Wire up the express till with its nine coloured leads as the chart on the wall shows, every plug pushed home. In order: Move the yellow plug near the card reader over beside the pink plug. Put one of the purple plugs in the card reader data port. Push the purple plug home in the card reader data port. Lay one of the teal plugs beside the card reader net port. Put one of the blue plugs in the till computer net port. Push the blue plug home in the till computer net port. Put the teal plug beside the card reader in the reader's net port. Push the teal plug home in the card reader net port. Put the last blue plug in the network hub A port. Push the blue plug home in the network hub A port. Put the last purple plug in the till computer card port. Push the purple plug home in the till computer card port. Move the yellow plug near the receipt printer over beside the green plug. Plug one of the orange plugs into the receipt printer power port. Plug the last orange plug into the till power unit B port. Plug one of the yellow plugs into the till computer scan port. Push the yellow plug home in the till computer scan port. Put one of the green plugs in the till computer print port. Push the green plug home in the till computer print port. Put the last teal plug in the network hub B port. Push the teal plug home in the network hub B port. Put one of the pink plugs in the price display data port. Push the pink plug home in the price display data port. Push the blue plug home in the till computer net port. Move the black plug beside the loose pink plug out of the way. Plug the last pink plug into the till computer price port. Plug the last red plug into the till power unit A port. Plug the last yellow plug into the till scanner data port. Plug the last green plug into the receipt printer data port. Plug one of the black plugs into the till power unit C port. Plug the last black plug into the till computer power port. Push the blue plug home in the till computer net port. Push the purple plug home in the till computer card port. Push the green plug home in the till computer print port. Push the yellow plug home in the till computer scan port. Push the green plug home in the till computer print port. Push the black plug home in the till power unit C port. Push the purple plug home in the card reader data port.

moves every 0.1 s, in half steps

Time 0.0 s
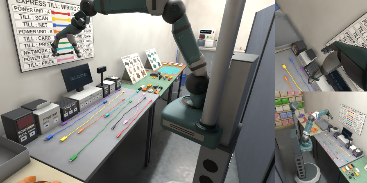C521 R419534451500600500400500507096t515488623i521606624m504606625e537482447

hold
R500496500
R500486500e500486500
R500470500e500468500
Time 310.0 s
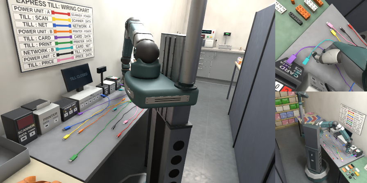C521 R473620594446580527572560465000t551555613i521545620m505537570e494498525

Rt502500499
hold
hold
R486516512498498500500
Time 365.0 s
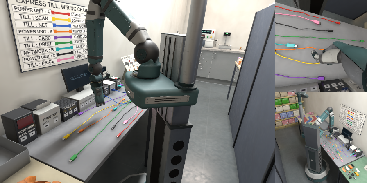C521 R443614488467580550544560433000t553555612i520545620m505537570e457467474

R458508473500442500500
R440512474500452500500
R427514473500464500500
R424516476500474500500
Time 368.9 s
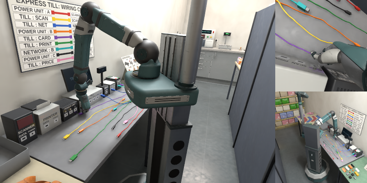C521 R417630496456580541558561445000t554553613i522556625m505537570e443486478

R528502487i496499501
R535502483i497498501
R535500485i500499501
R526494489i502500500
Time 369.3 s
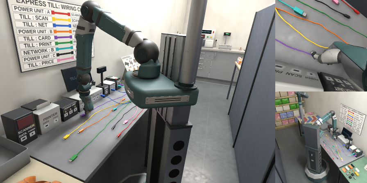C521 R423630493456579541558561446000t554553613i519554626m505537570e444485477

R513486495
R502474500
R495466503
R495476503
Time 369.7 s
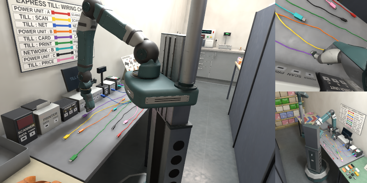C521 R424625493456579541558561446000t554553613i521554626m505537570e446480476

R498492500
hold
hold
R518488491500506498500
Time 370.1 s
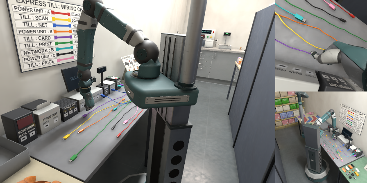C521 R424624493456580541558561445000t554553613i521554626m505537570e447479476

R537476484500512498500
R554466476500518500500
R564462474500522500500
R560464475500532500500
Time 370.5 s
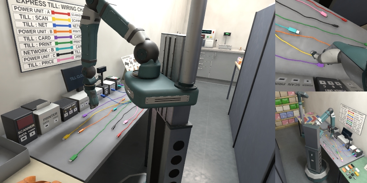C521 R435618489462580546551560439000t554553613i521554626m505537570e452472473

R548470478500542500500
R529480484500550498500
R512490491500556498500
R501496496500568500500
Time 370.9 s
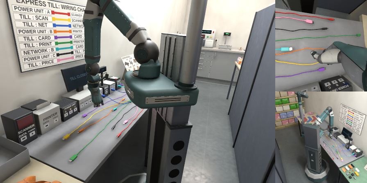C521 R443613485481580557526560424000t554553613i521554626m505537570e455467471

R494500500500578500500
R492500502500586500500
R490500502500590500500
R491500504500592500500
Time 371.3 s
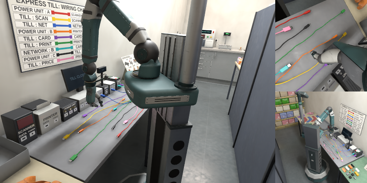C521 R443613485517580558477560423000t554553613i521554626m505537570e455468471

R493500504500594500500
R493500506500594500500
R496500507500592500500
R496500509500592500500
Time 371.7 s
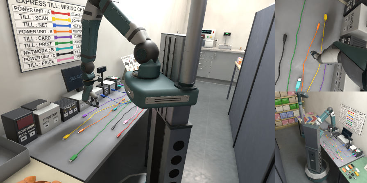C521 R443613486551580533434560456000t554553613i521554626m505537570e455469474

R496500509500592500500
R498500509500592500500
R500500508500592500500
R502500508500594500500
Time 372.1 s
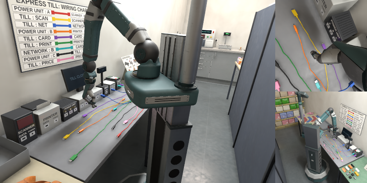C521 R443613486560579494421561508000t554553613i521554626m505537570e457469478

R502500510500592500500
R504500509500592502500
R506500507500592502500
R507500504500592500500
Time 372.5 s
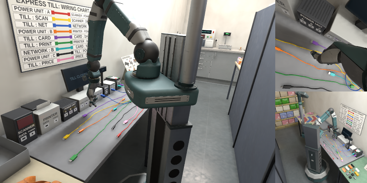C521 R443613486542580457444560557000t554553613i521554626m505537570e459469482

R507500504500592500500
R509500504500592500500
R509500502500592500500
R506500500500586500500
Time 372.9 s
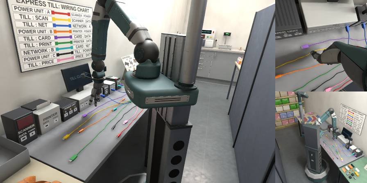C521 R443613487506580440493560579000t554553613i521554626m505537570e462468484

R502504501500578500500
R493512506500574500500
R484522510500568500500
R476528512500554500500
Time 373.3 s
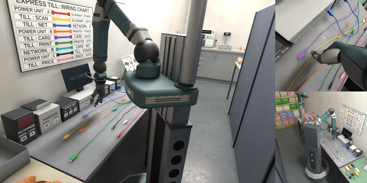C521 R442615488476580445532560573000t554553613i521554626m505537570e461469485

R472528513500540500500
R484518508500522500500
R495506503
hold
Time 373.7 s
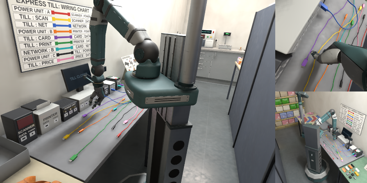C521 R437620490464580452549560563000t554553613i521554626m505537570e457473486

hold
Rt498502500i500495497
Rt499502499
Ri500495496
Ri500496496
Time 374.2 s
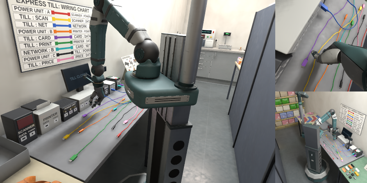C521 R437619490464580452549560563000t553555612i521547621m505537570e457473486

hold
hold
Ri500499500
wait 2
R489512490500492500500
R476526479500484500500
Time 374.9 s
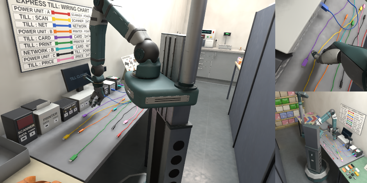C521 R437620490464580452548560564000t553555612i521545620m505537570e456474485

R468534473500480500500
R468536471500480500500
R475536475500484500500
R484534484500490502500
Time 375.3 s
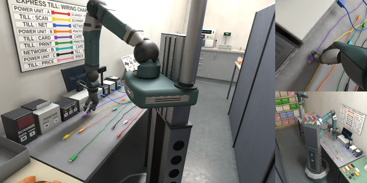C521 R430628484472580447538560570000t553555612i521545620m505537570e449481483

R492530494
R498524499500498500500
R500512500
Rt499500500
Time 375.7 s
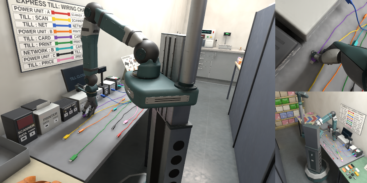C521 R429633483473580446536560571000t553555612i521545620m505537570e446486483

Rt499500498i500501500
Rt500496499
Rt500495501i500502500
R498502500
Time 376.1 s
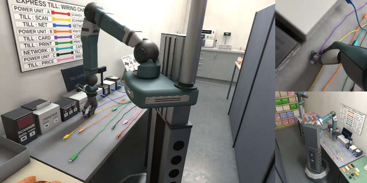C521 R429633483473580446536560571000t553552611i521545620m505537570e446486483

R496502501t500499500
R496502501t499504498i500499500
Rt499506498
Rt499507498i500498500
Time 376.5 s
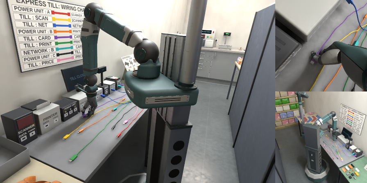C521 R428633483473580446536560571000t553553611i520545619m505537570e446486483

Rt499508497
hold
Rt490505501i499499500
Rt491502502i499501500
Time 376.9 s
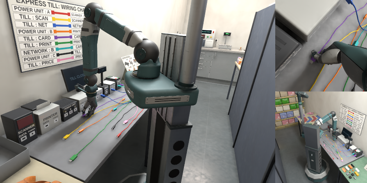C521 R428633483473580446536560571000t554556610i520544619m505537570e446486483

Rt491499503i500502500
Rt494496503i501503500
Rt496495503i501503501
Rt496495503
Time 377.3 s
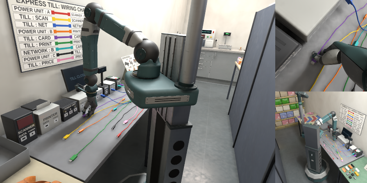C521 R428633483472580447536560571000t550554612i520545619m505537570e446486483

Rt496495503
Ri501501501
Rt496498502i501500501
Rt496501501i500499501
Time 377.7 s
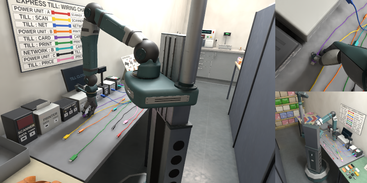C521 R428633483473580446536560571000t550550613i521545620m505537570e446486483

Rt495504500
hold
hold
hold
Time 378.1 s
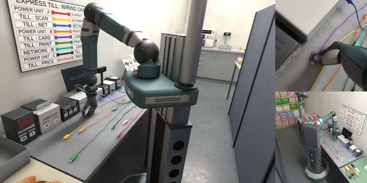C521 R428633483473580446536560571000t550551613i520544620m505537570e446486483

R500498500
R500490500
R500478500
R500472500
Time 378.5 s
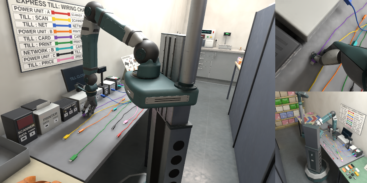C521 R428631483473580446536560571000t550552613i520544620m505537570e447484483

R500474500
R500484500
hold
hold
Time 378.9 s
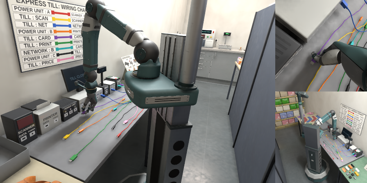C521 R428627483473580446536560571000t550552613i520544620m505537570e448481482

hold
R513480501500508500500
R527460501500518502500
R538448505500526502500
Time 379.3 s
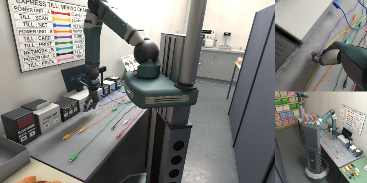C521 R432622483468580449542560568000t550552613i520544620m505537570e451477481

R544446512500534502500
R542456527501544504500
R538472538501552504500
R535484549501558504500
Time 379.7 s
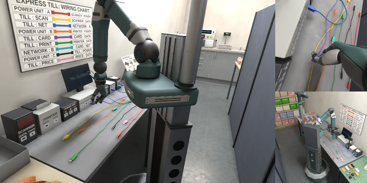C521 R440613490450579464561561551000t550552613i520544620m505537570e461468482

R531490556501564506500
R530494561501566506500
R530496561501566506500
R520500565501566506500
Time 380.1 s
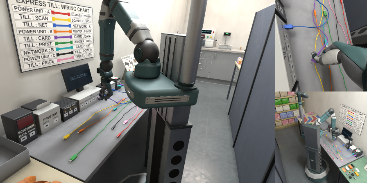C521 R446612504436577494575564517000t550552613i520544620m505537570e467466488

R508506572500566506500
R493512578500562506500
R483518581500558508500
R480520575500552506500
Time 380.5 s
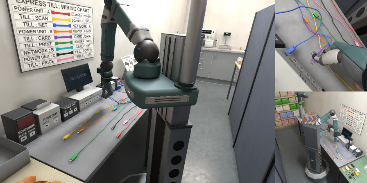C521 R444614519436574520573567487000t550552613i520544620m505537570e469470495

R480520567500546506500
R480526550501532504500
R480532534501520504500
R481536521500510502500
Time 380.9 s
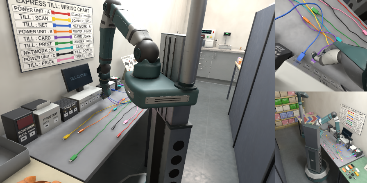C521 R439621532441572536565569468000t550552613i520544620m505537570e466478500

R483534513
R489522505
hold
hold
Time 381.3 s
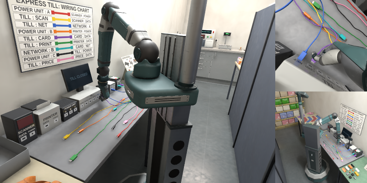C521 R437625533441572536564569468000t550552612i520544620m505537570e464482502

hold
hold
R494498501498500499500
R489498505495498497500
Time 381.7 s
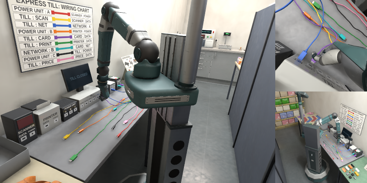C521 R437625533441572536565569467000t550552612i520544620m505537570e464482502

R489498505497498497500
R491500504
R494500501
R496498501500500500500
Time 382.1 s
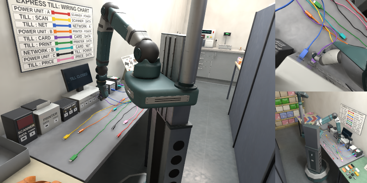C521 R435625534442574534566567467000t550553612i520545620m505537570e463483502

R496498501
R496500501
R496500501
R496500501
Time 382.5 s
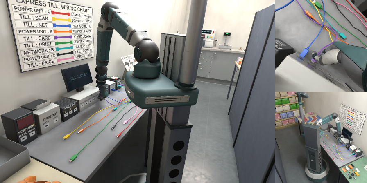C521 R435624534442574534566567467000t550553612i520545621m505537570e463483502

R497500503
R497500505
hold
R495500503
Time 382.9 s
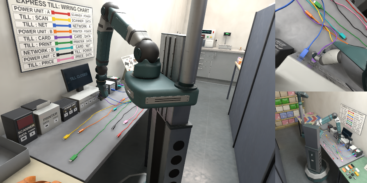C521 R435624534442574534566567467000t550554612i520545621m505537570e463483502

hold
R494500501
hold
hold
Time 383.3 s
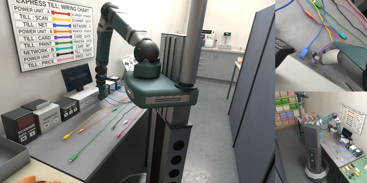C521 R435624534442574535566567466000t550554612i520545621m505537570e463483501

hold
R496500501500496500500
R498498500500492500500
hold
R496498501500496500500
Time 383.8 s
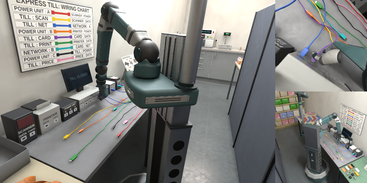C521 R435624534441574533567567469000t550554612i520545621m505537570e463482501

R497500503
R498500507
R496502507
R495502503
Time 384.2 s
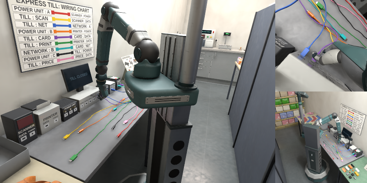C521 R435624534441574532567567469000t550554611i520545621m505537570e463482502

R496502499
R499500496t495503500i500501499
hold
R500500500t496502500
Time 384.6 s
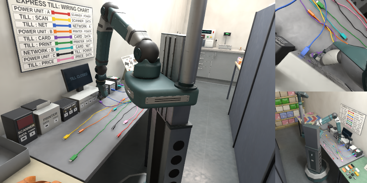C521 R434624534441574532567567469000t542556613i520545620m505537570e463483501

Rt497501500
hold
Rt499500500
hold
Rt495498504
R503500497497500497500
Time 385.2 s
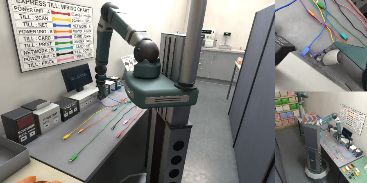C521 R434624534441574532567567469000t539556614i520546619m505537570e463483502

R509502494492500492500
R509502494489500490500
R509502494492502492500
R505502495495502495500
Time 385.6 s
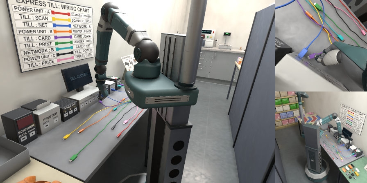C521 R436625533445579528571561465000t535555617i520546620m505537570e463483502

hold
hold
hold
Rt503498500i499492493
Rt510498499
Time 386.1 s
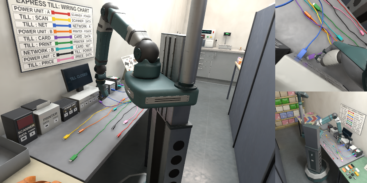C521 R436625532446580527571560464000t537554617i521542617m505537570e463483502

Ri499493493
Rt509500498i499495493
Rt508500497
Rt508501497i500498496
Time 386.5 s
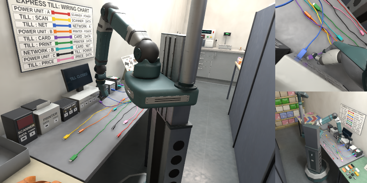C521 R436625532446580527571560464000t549553615i519536608m505537570e463483502

Rt506500498
hold
hold
R496508509500498500500
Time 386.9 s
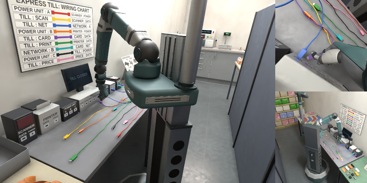C521 R436625533446580527571560464000t553553613i520535607m505537570e463483502

R494518516
R496524516
R496524509
R497520505
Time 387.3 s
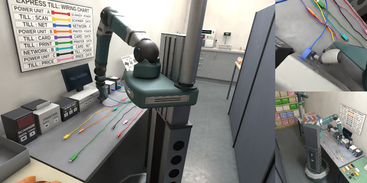C521 R435629535446580526572560465000t553553613i520535607m505537570e462488504

R500518502
R499514496
R498508490
R494502485
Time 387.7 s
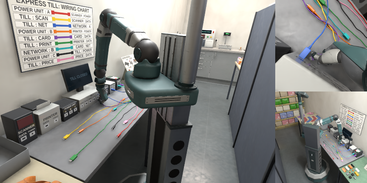C521 R434633534446580527572560465000t553553613i520535607m505537570e460490505

R493500481
R493500479
R493500481
R497494486
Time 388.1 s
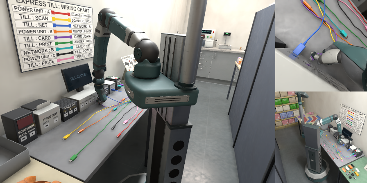C521 R433632530446580527572560465000t553553613i520535607m505537570e459490503

R502484491
R509472494
R515464492
R521462484
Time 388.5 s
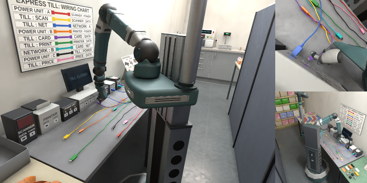C521 R435626528446580527572560465000t553553613i520535607m505537570e460484501

R529464474500502500500
R530468470
R524472473
R515484484
